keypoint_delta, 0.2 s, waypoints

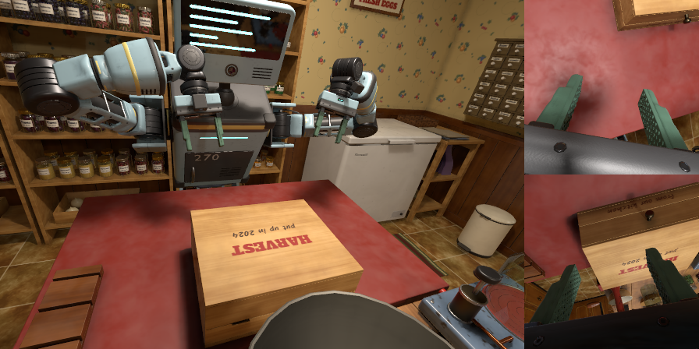R -120 234 604, 29 84 -46, 91 -10 39, 70. L 222 218 731, -20 88 -43, -98 -18 7, 60. Base. Camera 468, 5 45 89, 99 -11 0

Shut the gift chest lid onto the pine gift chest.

done
